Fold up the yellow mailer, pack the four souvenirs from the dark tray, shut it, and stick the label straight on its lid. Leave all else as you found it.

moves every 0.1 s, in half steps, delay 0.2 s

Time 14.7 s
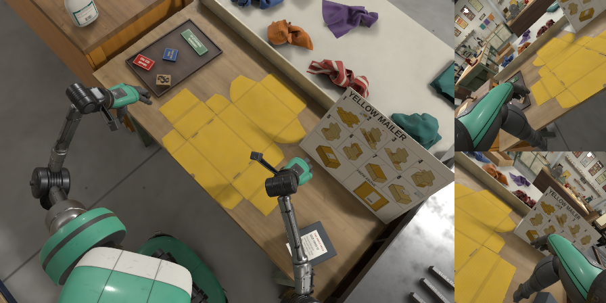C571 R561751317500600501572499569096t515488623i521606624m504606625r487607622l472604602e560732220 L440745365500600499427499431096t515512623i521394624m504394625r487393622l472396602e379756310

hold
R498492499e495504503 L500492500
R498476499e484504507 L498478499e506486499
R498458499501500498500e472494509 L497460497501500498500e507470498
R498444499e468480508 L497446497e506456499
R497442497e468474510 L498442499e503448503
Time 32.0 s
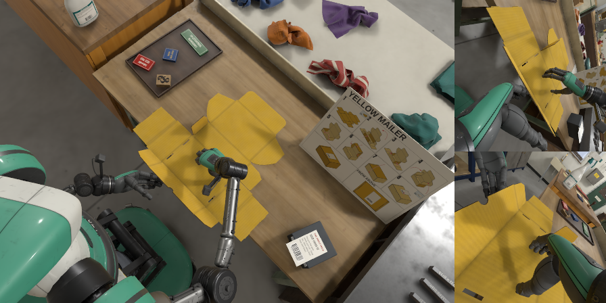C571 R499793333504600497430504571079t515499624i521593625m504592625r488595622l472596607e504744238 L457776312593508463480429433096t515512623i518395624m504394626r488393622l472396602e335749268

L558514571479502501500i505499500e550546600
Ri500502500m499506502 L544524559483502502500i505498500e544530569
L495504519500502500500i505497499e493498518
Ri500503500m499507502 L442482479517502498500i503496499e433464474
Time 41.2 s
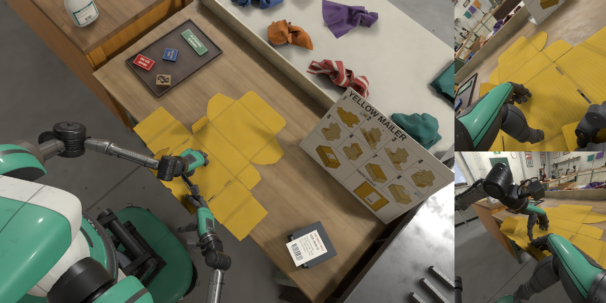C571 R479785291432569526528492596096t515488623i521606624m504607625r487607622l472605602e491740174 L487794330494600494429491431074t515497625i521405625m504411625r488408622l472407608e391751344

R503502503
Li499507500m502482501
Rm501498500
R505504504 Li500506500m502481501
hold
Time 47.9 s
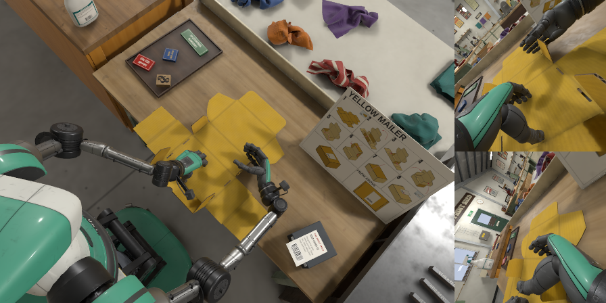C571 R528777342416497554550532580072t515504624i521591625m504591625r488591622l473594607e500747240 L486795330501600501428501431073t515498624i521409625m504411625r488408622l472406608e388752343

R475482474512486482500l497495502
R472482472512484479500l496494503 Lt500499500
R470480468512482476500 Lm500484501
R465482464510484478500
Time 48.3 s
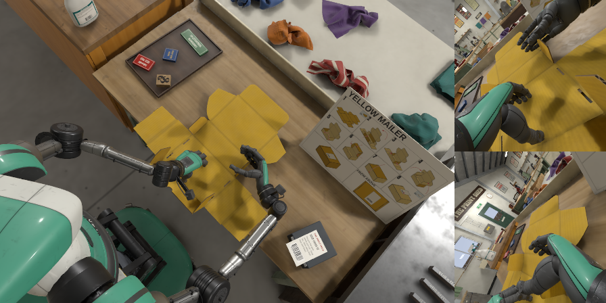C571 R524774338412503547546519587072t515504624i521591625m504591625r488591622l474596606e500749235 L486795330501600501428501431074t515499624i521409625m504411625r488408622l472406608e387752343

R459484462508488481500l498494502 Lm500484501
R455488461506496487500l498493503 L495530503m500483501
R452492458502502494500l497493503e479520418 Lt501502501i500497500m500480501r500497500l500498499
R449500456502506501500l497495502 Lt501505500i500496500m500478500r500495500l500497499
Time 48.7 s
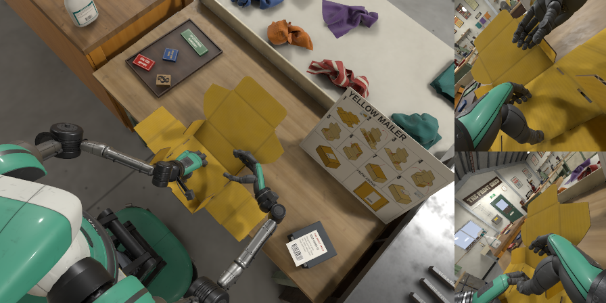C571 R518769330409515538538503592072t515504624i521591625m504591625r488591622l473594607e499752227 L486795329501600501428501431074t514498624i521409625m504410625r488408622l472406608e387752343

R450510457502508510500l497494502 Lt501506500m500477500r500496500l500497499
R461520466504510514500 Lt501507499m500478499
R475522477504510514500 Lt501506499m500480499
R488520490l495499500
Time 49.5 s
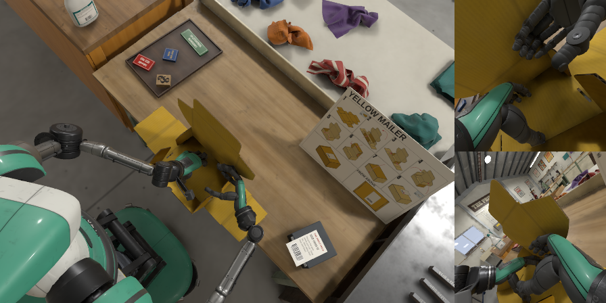C571 R505768318412512546546496589071t515504624i521591625m504589625r488591622l476585610e489758206 L486795329501600501428501431091t515503624i521405625m504389624r488404622l472403606e387752343

Rl493505499 L496496499494506511500t500476500i500510501m500514501
L498462499491512514500t501463498i499518501m500517502
Rl492505498 L501428496489514514500t502469496i499517500m500514501e522474523
R503514500l490506498 L500412490490516512500t500521499i500489499m500505499
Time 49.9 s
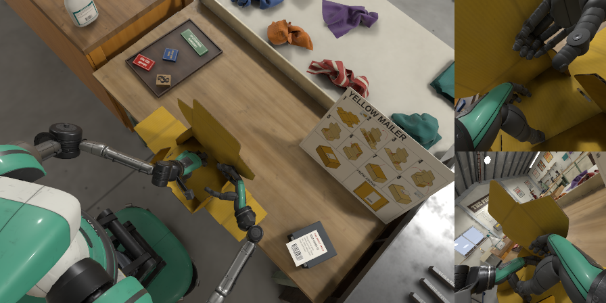C571 R504768318412512546546496589072t515504624i521591625m504590625r488591622l477588609e489758206 L485795329499600499427499432079t515494625i521408626m504392625r488404622l472403606e387752344

L477434474490516512500
Rl489507498 L475468474492512509500
Rl489506498 L484494487m500499500
Rl489506497
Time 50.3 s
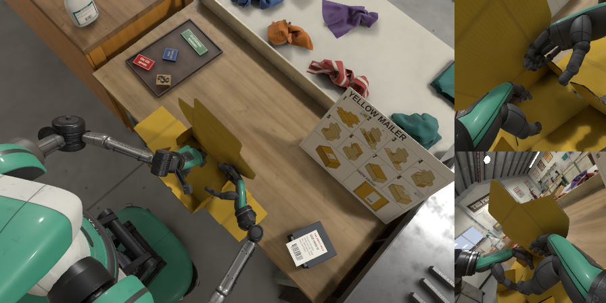C571 R505768319412512546546496589072t515504624i521591625m504591625r488591622l478589609e489758206 L483780326490599493421488440069t516491625i521409626m504405625r488404622l472403606e391748348

Rl489506497
Rl488504499 L503502503
Rl488505499
R503502503500500500500l488502499
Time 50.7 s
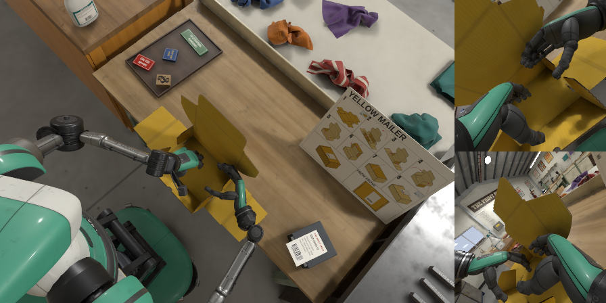C571 R505768319412513546546495589072t515504624i521591625m504591625r488591622l476593607e489758206 L481779324488599492420486442082t515502624i521405625m504404625r488404622l472403606e390748348

hold
hold
Rl492500500
Rl493499501
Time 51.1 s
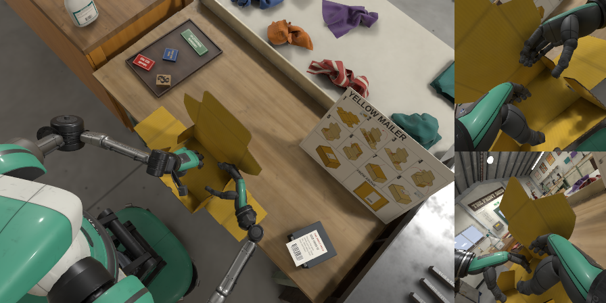C571 R505767319413515547546493589072t515504624i521591625m504591625r488591622l470597606e489758206 L481779324488599492420485442082t515502624i521405625m504404625r488404622l472403606e390748348

Rl494498501
R498518499494500511500l495497501 L492498494499502502500
R495530496490500518500l495496501 L480494484497506503500
R494534495490500518500l495495502 L463502470495510506500
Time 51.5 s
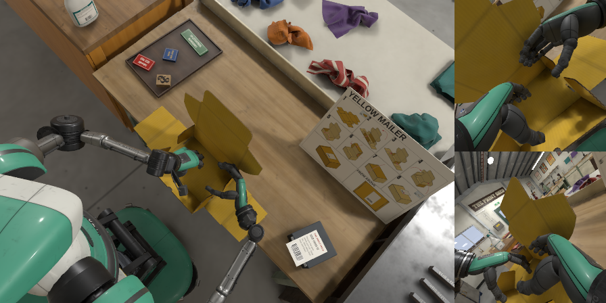C571 R505767319413514546546493589072t515504624i521591625m504591625r488591622l469597606e489758206 L481779324488599492420486442082t515502624i521405625m504404625r488404622l472403606e390748348

Rl494494502 L448516460494512508500
Rl492498501 L458538469495508509500
Rl491498501 L485556490498504506500
R505522504l490496502 L513548513
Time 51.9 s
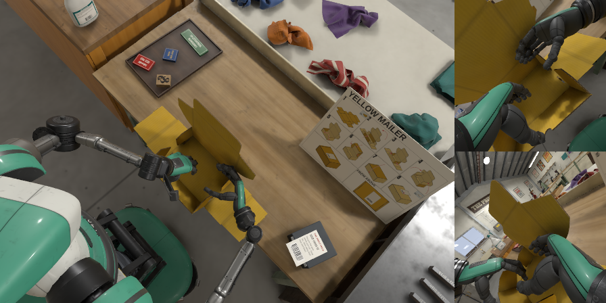C571 R504768318412511546546497589072t515504624i521591625m504591625r488591622l478589608e488758206 L473779318484598490417482448082t515502624i521405625m504404625r488404622l472403606e386749348

Rl491497501 L531516528
Rl490499501 L541492536498500499500
Rl489499501 L541484536
R501524498503498503500l490501501 L536488535t500499501
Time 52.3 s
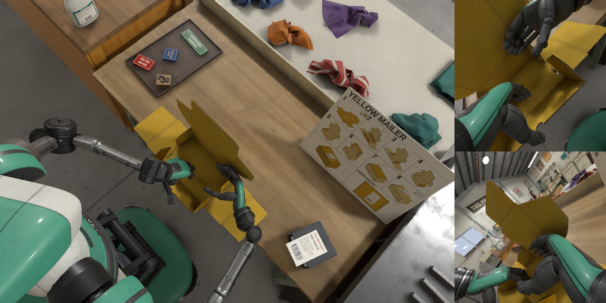C571 R504768318412511546546497589072t515504624i521591625m504590625r488591622l480583609e488758205 L473787319482598490416479449083t515502624i521405625m504404625r488404622l472403606e384750347

R499532494515496494500l490502500 L535490533
R496538492524496486500l490500501 L527494527t499497501
R493542489531496481500l489502500 L514498514e509490508
R495540491528496484500 Lt499496501
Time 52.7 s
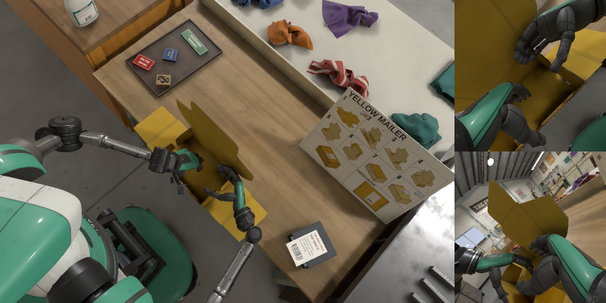C571 R504769318412513546545490589072t515504624i521591625m504591625r488591622l481582609e487759207 L480784325482598489416479449086t515505624i521405625m504404625r488404622l472403606e389748348

R496536492520496491500l488502500 L503502503
R500530497508498499500l486501501
hold
R502524501t495495500 Lt500497500
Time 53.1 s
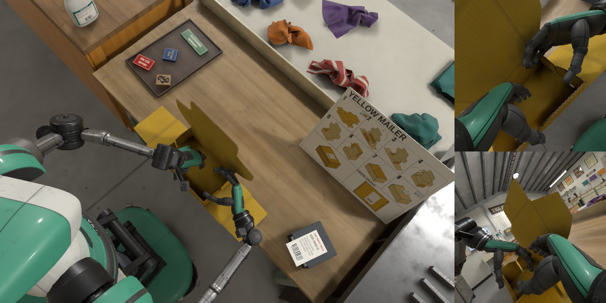C571 R502773315414517548540464584071t517505624i521591625m504591625r488591622l482584608e482762210 L482783327482598489416479449083t515503625i521405625m504404625r488404622l472403606e390747349

Rt494495499l487498502
Rt493494499l487497502 Lt500500499i500501500m500501500r500501500
Rt493493499l488498502 L494480513t500502500i500505500m500505500r500505500l501504502
Rt492492499l488497502 L482444529t500503500
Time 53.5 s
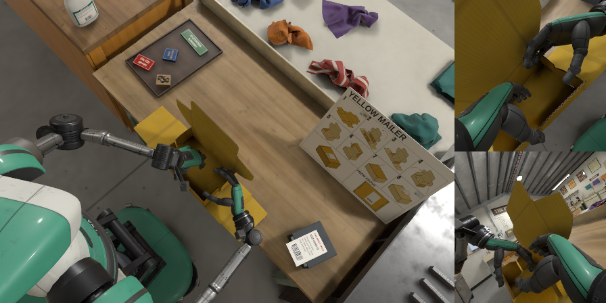C571 R502773315414517548539461584069t519507625i521591625m504591625r488591622l481585609e482762211 L482783327482598489416479449082t515501625i521405625m504404625r488404622l472403606e390747349

Rt491492499l487497501 L468424546494498498500i500504500m500505500r500505500
R500526500t490492499l489497501 L460428555485496496500t500488501i500503501m500501500l500502501
Rl488498501 L453450565471490492500t500498500i500501500m500502500
Rt489493498l490500501 L452472572455484486500t500497500
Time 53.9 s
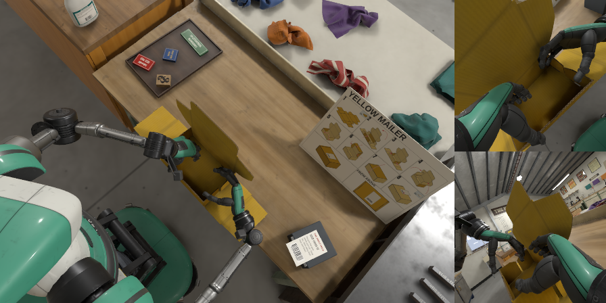C571 R502773315414517548539461584071t519505625i521591625m504591625r488591622l481583609e482762211 L477772333484598487417479449079t515504625i521410625m504410625r488409622l473407608e387744352

Rl489497502 L448488576443478482500t500500499
Rt488492497l489496502 L447496578440476479500
Rt487491497l490497502 L442500574441476478500t500497500
Rt487491497l489497502 L440506567444474477500t500488500i500507500m500503500
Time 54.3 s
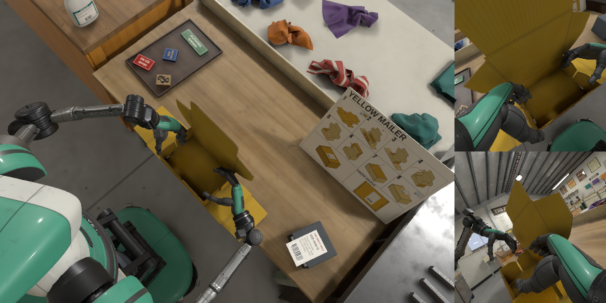C571 R502773315414517548539462584070t518506625i521591625m504591625r488591622l481583609e482762211 L466766345498589455420471447072t515498625i521411625m504411625r488410622l473408608e369741355

Rt486490498 L438510558446470477500t500499500i501500500m499500500
Rt486490498l490497501 L434516549446466477500i500499500m500499500
Rt485490497l491501500 L432522540446464477500
Rl489501500 L430530528449462477500m500499500
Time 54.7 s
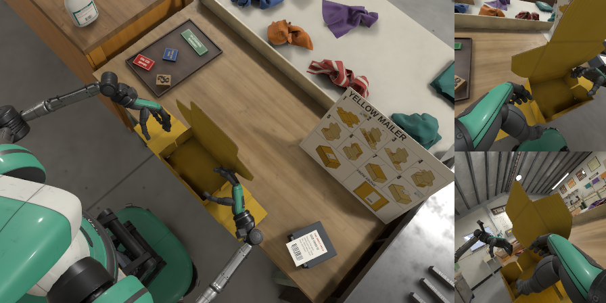C571 R503773316414517548539462584072t518504625i521591625m504591625r488591622l481582610e483762211 L454766357523563426425463445065t515492625i521413625m504412625r488410622l473408608e348739350

R498528499498500506500l491502500 L425540506457460480500i500499500e430526402
Rt484489496l490498502 L414552479466456488500e425524374
Rl490499501 L412564456474454491500e424514353
Rt484490496l490497502 L416572442477454494500
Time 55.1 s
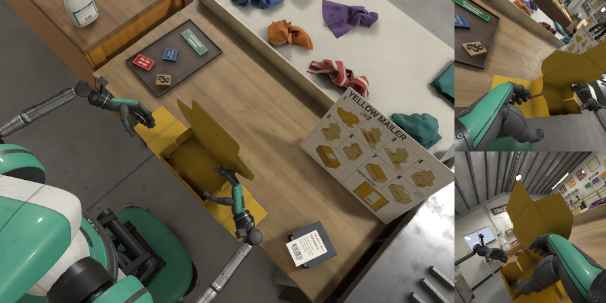C571 R503773316414517548539462584071t517505624i521591625m504591625r488591622l481584608e482762211 L439771361553532421435455439070t515496624i521411625m504411625r488410622l473408608e333742335

Rl489499501 L439584445478454495500
Rt484491496l490499501 L470594460480456496500
Rt484491496l490497502 L505594484483462496500
Rt484491496l490498501 L529584506487470497500m500501500
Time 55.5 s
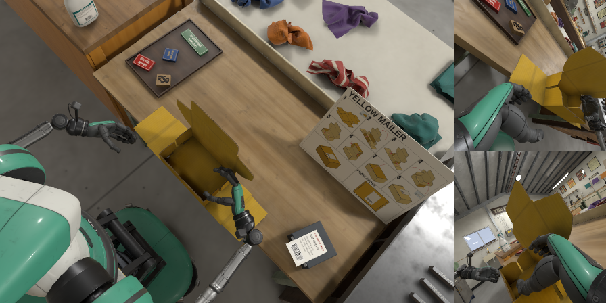C571 R503773315414517548539462584070t517506624i521591625m504591625r488591622l480583609e483762211 L425786351578517440456447428070t515496624i521411625m504411625r488410622l473408608e321744305

Rt483490496l491499501 L548554529493480499500t500497500i500501500r500502500l500502501
Rt483488495l491497501 L562520550t500488500i500506500m500503500
Rl490499501 L555480547506500499500t500496500i500502500m500501500
Rt484488496l491500501 L529452524514506499500t500501500
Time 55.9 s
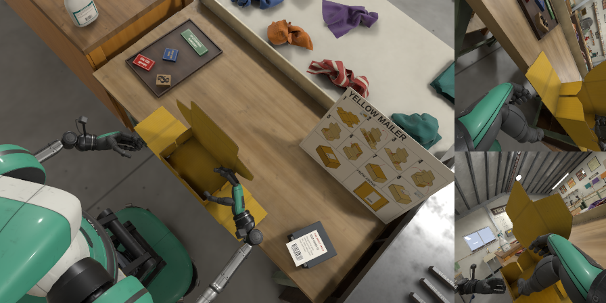C571 R503773315414517548539462584068t516507623i521591625m504591625r488591622l480583609e483762211 L432799353588511454468442425068t515494624i521411625m504411625r488411622l473409609e327751296

Rl491498501 L513440500530510498500t500504500i500501500m500502500r500502500
Rl491499501 L512442492544516500500t500501500i500501500m500501500r500501500l500501500
Rl492499501 L518448494555522499500t500499500i500501500r500505500l500505500
Rl491498501 L522456495558528498500t500492500i500504500m500501500r500505500l500505500
